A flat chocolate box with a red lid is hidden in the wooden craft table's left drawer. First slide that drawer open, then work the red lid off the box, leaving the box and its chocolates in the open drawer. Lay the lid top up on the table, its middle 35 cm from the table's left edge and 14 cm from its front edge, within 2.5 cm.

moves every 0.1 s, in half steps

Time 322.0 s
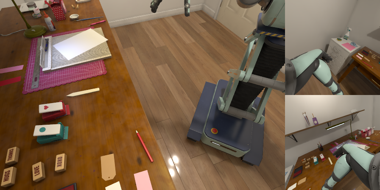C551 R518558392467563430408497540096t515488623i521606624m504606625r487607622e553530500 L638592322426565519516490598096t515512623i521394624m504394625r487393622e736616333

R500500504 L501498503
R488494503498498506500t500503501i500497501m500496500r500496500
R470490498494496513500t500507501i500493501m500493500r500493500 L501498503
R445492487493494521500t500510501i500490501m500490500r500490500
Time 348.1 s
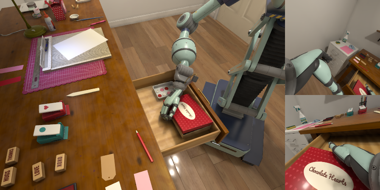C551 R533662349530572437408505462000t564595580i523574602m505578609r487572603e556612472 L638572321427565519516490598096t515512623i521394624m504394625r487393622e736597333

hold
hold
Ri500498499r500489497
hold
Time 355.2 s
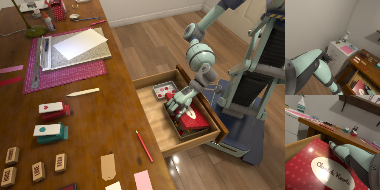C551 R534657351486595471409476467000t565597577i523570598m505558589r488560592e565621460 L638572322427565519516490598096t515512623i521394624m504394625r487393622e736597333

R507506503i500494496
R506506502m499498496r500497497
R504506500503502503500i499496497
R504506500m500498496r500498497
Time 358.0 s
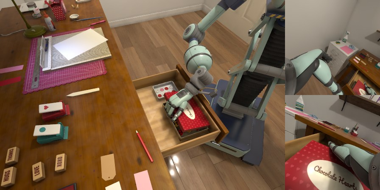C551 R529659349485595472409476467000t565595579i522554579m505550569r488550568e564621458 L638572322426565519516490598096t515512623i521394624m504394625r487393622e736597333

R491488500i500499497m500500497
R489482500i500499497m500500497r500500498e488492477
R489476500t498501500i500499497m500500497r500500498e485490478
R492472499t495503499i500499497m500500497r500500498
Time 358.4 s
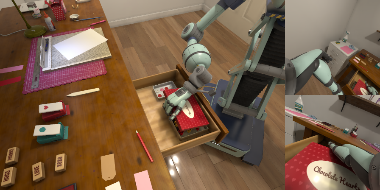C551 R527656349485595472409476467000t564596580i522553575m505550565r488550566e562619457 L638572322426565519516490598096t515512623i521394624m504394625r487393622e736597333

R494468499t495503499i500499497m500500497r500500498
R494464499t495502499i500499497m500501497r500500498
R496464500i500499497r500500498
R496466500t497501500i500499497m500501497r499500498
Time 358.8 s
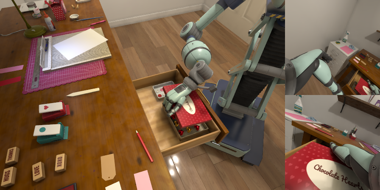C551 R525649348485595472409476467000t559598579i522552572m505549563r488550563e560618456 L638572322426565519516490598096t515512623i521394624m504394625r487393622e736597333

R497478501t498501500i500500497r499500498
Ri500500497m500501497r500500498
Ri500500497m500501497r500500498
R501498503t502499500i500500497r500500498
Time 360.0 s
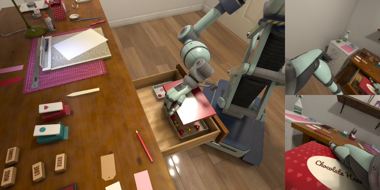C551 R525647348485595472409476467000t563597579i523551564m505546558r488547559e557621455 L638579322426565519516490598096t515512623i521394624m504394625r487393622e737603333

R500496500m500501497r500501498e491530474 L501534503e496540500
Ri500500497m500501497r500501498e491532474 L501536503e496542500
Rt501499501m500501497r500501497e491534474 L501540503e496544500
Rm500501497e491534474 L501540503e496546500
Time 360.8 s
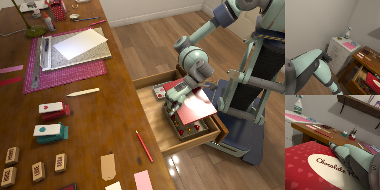C551 R525647348485595472409476467000t564596579i523550562m505545556r488545556e553635451 L638597322426565519516490598096t515512623i521394624m504394625r487393622e737620333

R499498502i500500497e492528473 L501532503e496538500
R501498503e495524476 L501528503e496532500
Rr499501497e497520481 L501522503e497528501
Re497516486 L501518503e497522501
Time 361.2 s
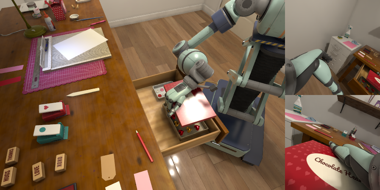C551 R525647348485595473408476468000t564597578i523549561m505545556r488544554e551640448 L638603322426565519516490598096t515512623i521394624m504394625r487393622e736627333

R502498505 L501512503e497516501
Rr500501497 L501506503e497512501
hold
hold
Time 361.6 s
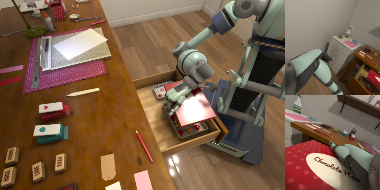C551 R525647348485595473408476468000t564597578i522549561m505544556r488544553e550641448 L638604321426565519516490598096t515512623i521394624m504394625r487393622e736629332

Rr500501498
Rr500501498
Ri501501497
R499492502r500501498
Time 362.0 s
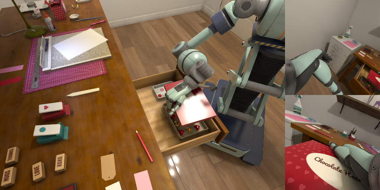C551 R525647348484595472409475468000t564597578i523548561m505544555r488543552e550641448 L638604322426565519516490598096t515512623i521394624m504394625r487393622e736629333

R493476501
R484456497499498502500r500501498
R475436498
R463426499496498505500r500501498
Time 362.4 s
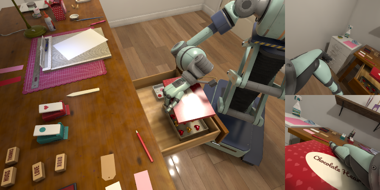C551 R522639347483594472409474468000t563598577i523548561m505544555r488543551e548638445 L638604322426565519516490598096t515512623i521394624m504394625r487393622e736629332

R443434495492496508500r500501498
R423448493492496509500r500501498
R405460492492496509500m500502497r500501498e478468495
R393474491491494511500i500501497r500501498
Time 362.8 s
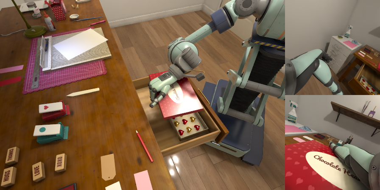C551 R503627345477591466412466468000t564597578i523548560m505545555r488543549e543632445 L638604322426565519516490598096t515512623i521394624m504394625r487393622e736629333

R388488491490496513500
R388500493491496511500r499501498
R388508493491496511500
R388510493491498511500
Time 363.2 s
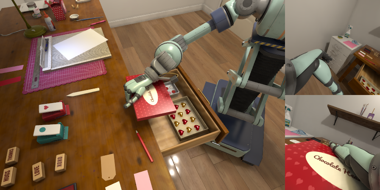C551 R479628342471587460416457468000t564597578i523548560m505545555r487542549e541628445 L638604322426565519516490598096t515512623i521394624m504394625r487393622e736629333

R388512493491498511500
R390512492491498511500r500502498
R394514493491498511500
R407518493493498510500
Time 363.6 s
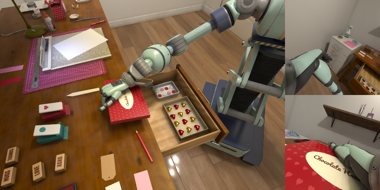C551 R456630339466582454420449469000t564597578i523548560m505545555r487542549e539624439 L638604322426565519516490598096t515512623i521394624m504394625r487393622e736629333

R428524491495500507500
R446528490
R461532490497500501500
R474528495i500500499m500501500r500500501
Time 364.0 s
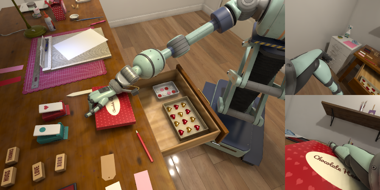C551 R444637336465581453421447469000t564597578i523548560m505545555r487542549e539618429 L638604322426565519516490598096t515512623i521394624m504394625r487393622e736629333

R489520500499500502500i499501515m500500519r501498519
R500510504i499516536m500515544r501511542
R505504504i500524538m500530547r500530549
R507502505502500501500i501525524m500530531r499532534
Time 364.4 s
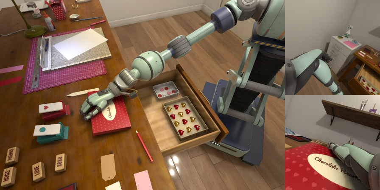C551 R443639336464580453421447469000t564596580i522564598m505563601r488558597e540617426 L638604322426565519516490598096t515512623i521394624m504394625r487393622e736629333

Ri501513508r499520511
R507498505503500499500i500507503m500510504r499508503
R505498504
R505498504503500499500
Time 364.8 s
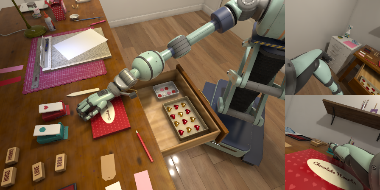C551 R443639336464581454421447468000t564596580i523575603m505578608r487572603e539616426 L638604322426565519516490598096t515512623i521394624m504394625r487393622e736629333

R507500505
R506500507503500499500
hold
R506498507503500499500
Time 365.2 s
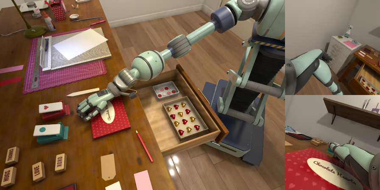C551 R443640336465582456421448467000t564596580i523575603m505578608r487572603e539616425 L638604322426565519516490598096t515512623i521394624m504394625r487393622e736629333

hold
R507498505
R507500505502500501500
R507500505503498499500
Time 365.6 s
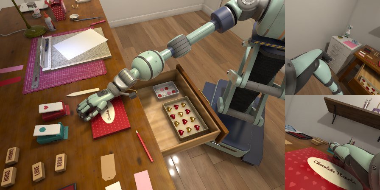C551 R443640336465583457421449466000t564596580i523575603m505578608r487572603e539615425 L638604322426565519516490598096t515512623i521394624m504394625r487393622e736629333

R507498505503498499500
R507498505
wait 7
Rr501500500
hold
hold
hold
Rr499500500
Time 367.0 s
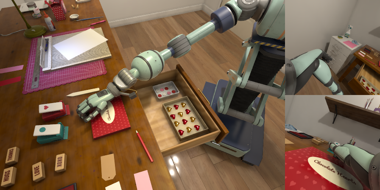C551 R443640336466584458421450465000t564596580i523575603m505578608r487573603e539615425 L638604322426565519516490598096t515512623i521394624m504394625r487393622e736629333

hold
R507496505
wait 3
R507490505e503478477 L501490503e496496500
R507476505e503464477 L501476503e496482500
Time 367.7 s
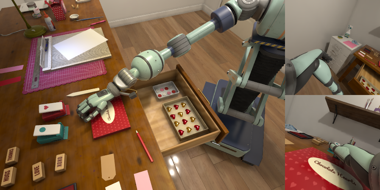C551 R443639336466584458421450465000t564596580i523575603m505578608r487573603e539614425 L638603322427565519516490598096t515512623i521394624m504394625r487393622e736628333

R506458507e504452476 L501460503e496466500
R506446507e507446475 L501448503e494456498
R506446507e505444474 L501446503e493454497
R507452505e505446474 L501452503e494458499
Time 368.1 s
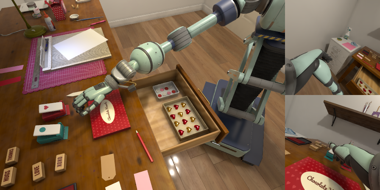C551 R443629336466584458421450465000t564596580i523575603m505578608r487573603e538606425 L638593322426565519516490598096t515512623i521394624m504394625r487393622e736619332

R507458505e507448475 L501458503e497462503
R507458505e507448473 L501458503e497464503
R506456507e506448472 L501458503e497462501
R506458507e506448472 L501460503e497464501
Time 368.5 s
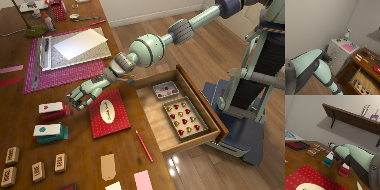C551 R443621336466584458421450465000t564596580i523575603m505578608r487573603e538597426 L638585321426565519516490598096t515512623i521394624m504394625r487393622e735610332

R507462505e506450472 L501462503e498466504
R508472506e509452469 L501470503e501472507
Re509466469 Le503486508
hold
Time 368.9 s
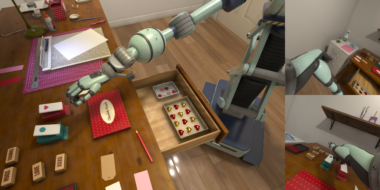C551 R443615336466584458421450465000t564596580i523575603m505578608r487573603e539590426 L638579322426565519516490598096t515512623i521394624m504394625r487393622e737604333

R507502505
hold
hold
R532500507503502499500
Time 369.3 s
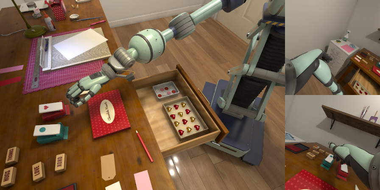C551 R444616336466584458421450465000t564596580i523575603m505578608r487573603e539590425 L638580321426565519516490598096t515512623i521394624m504394625r487393622e737604333

R559506510503504497500
R581512513504504495500
R595514513507504494500
R604516512507504494500
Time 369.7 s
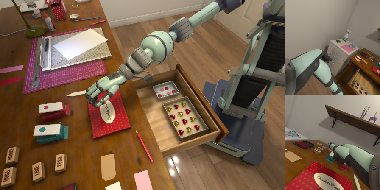C551 R461619338467587463418454465000t564596580i523575603m505578608r487573603e541600436 L638580322426565519516490598096t515512623i521394624m504394625r487393622e737604333

R607516514507506494500e517538521
R607518514508506492500
R607518516508504492500
R607520514508504492500
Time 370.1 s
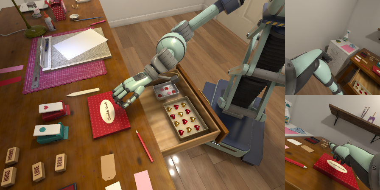C551 R481622340469589468416458466000t564596580i523575603m505578608r487573603e545609444 L638580321426565519516490598096t515512623i521394624m504394625r487393622e736604333

R607520514508504492500
R608518512508504492500
R606518511509504493500e526526485
R606520511509506493500e526526481
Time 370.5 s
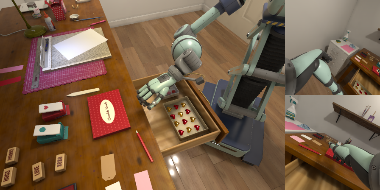C551 R506627344472593474412465467000t564596580i523575603m505578608r487573603e550615447 L638579321426565519516490598096t515512623i521394624m504394625r487393622e736604333

R607520514508506492500
R607520514507504494500
R604520512509504495500
R589536510509504495500
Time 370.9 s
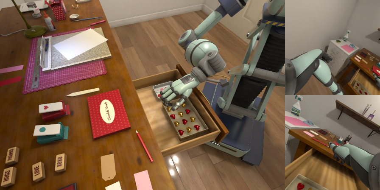C551 R526631346475595479410469469000t564596580i523575603m505578608r487573603e556622445 L638580321426565519516490598096t515512623i521394624m504394625r487393622e736604333

R568556510507504494500
R545576511505504493500e530522496
R530590511504504495500e528520501
R520590509503502497500e526520500
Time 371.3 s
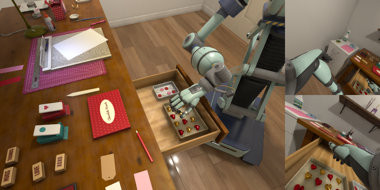C551 R537649348478596484408474471000t564596580i523575603m505578608r487573603e563627446 L638580321426565519516490598096t515512623i521394624m504394625r487393622e736604333

R515584506503502497500e526518496
R503568503
R491552500
R486530498
